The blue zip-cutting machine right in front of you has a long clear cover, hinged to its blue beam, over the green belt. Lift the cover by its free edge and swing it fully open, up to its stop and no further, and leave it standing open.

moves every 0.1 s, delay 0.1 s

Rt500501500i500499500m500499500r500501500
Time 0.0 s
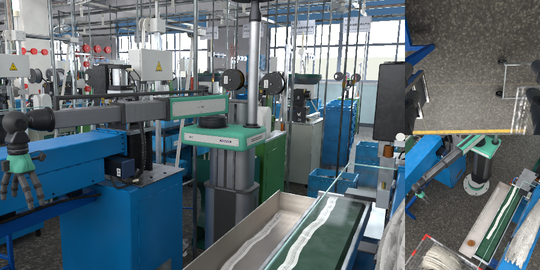C510 R356600519500600500585500447126t518426647i518574647m482574647r482426647e373539538

R503500500498500500500t500509500i500491500m500491500r500509500
R508500499496500500500t500512500i500488500m500488500r500512500
R515499498493500499500t500511500i500489500m500489500r500511500
R521498497490500499500t500507499i500490499m500490499r500510499
R528497496487500499500t500506500i500489500m500489500r500511500
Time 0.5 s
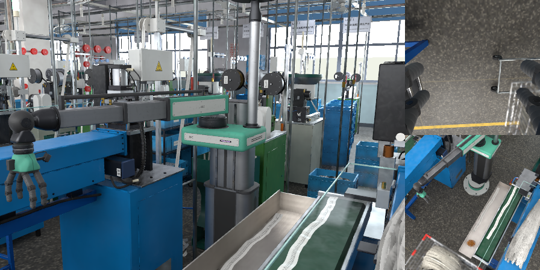C510 R361600518501600492585495448106t518439647i518561647m482561647r482439647e376539540

R534494495484500498500t500505500i500489500m500489500r500511500
R539492494483500498500t500506500i500488500m500488500r500512500
R542490494483500497500t500507500i500489500m500489500r500511500
R544488492483499496500t500508500i500489500m500489500r500511500
R546486492484499496500t500509500i500488500m500488500r500512500
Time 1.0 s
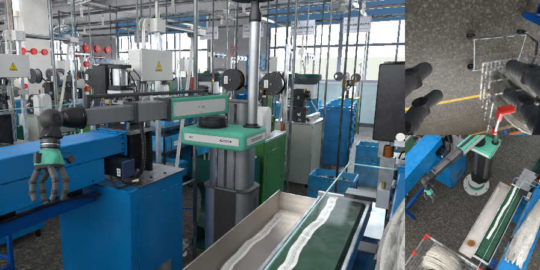C510 R381596514505593463584476452079t518449647i518543647m482543647r482456647e393539554

R547485492485499496500t500509500i500488500m500488500r500512500
R548484491486499495500t500509500i500489500m500489500r500511500
R548485490487499494500t500511500i500495500m500495500r500505500
R548485490489499494500t500512500i500497500m500497500r500504500
R548486490490499494500t500502500i500494499m500494499r500506499
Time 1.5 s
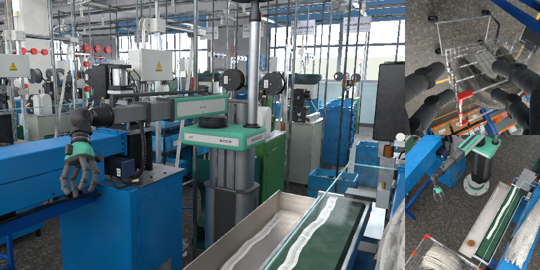C510 R408587509513579440582458462049t518464647i518530647m482530647r482470647e414539564

R548486490491498494500t500509498i500482495m500482495r500518495
R548487489492498494500t500504499i500496499m500496499r500504499
R548488489493498493500t500512497i500490497m500490497r500509497
R549489489495498493500t500500501i500510502m500510502r500490502
R548490488496498493500i500509502m500509502r500491502
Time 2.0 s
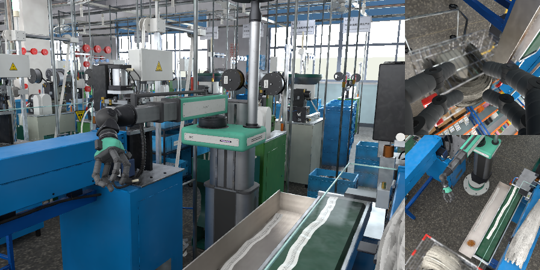C510 R435580502524567430577443471026t518476645i518518644m482518644r482482644e433539566

R549491487496497493500
R549492487497497494500
R549494487498497494500
R549495487500497493500
R549495487500497493500
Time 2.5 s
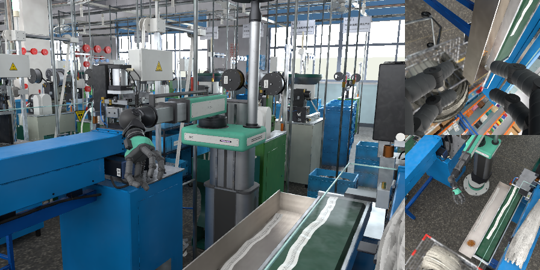C510 R463576495535561428571433478040t518472647i518528646m482528646r482472646e451539562

R549496486501497493500
R549497485502496493500
R549498484502496494500
R549499484503496494500
R549499484504496494500
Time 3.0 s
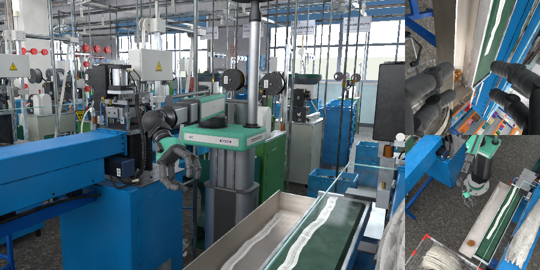C510 R490574487546558433564426480040t518472647i518528646m482528646r482472646e468539553

R548500483504496494500
R548501483505496495500
R548501483506496495500
R547502481506496495500
R547502480506496496500
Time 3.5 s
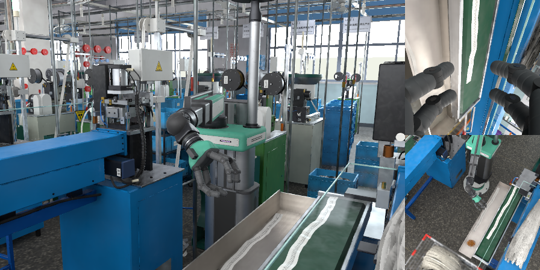C510 R518575478557559442557422476040t518472647i518528646m482528646r482472646e485539540

R547503479507496496500
R544504480507496497500
R540504481507496498500
R534504483507497498500
R528504484506497499500
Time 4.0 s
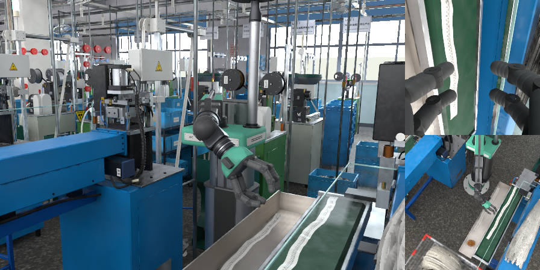C510 R542577468564562455555422470040t518472647i518528646m482528646r482472646e503539522

R521503488504498500500
R514502491503499500500
R509501495502499500500
hold
hold
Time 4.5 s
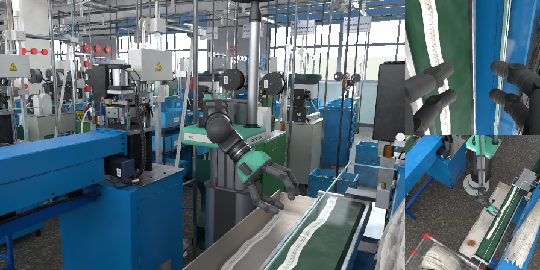C510 R551579462565565461556424466040t518472647i518528646m482528646r482472646e511539512

hold
hold
R506500496
R513500492
R521501487
R526501483
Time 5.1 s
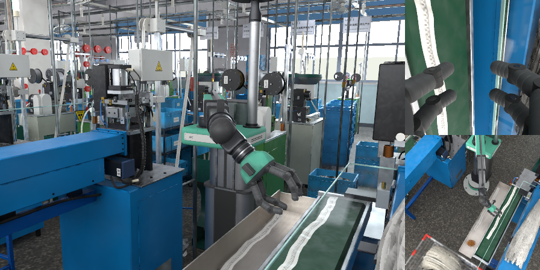C510 R554579461565565461556424466040t518472647i518528646m482528646r482472646e513539510

R529501482
R528501483
R525499485
R521498487
R515495491499500498500
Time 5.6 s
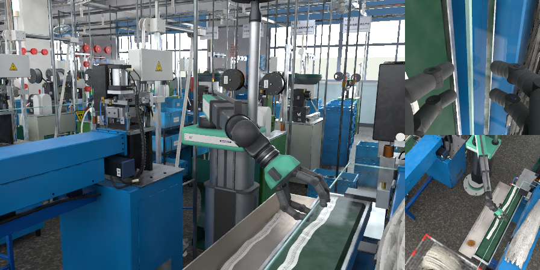C510 R568579452565565461556424466040t518472647i518528646m482528646r482472646e526539501

R509491495497501495500
R503488498496501493500
R500485500495500492500
R499480501494500490500
R499477501493500488500i500499500m500499500r500502500
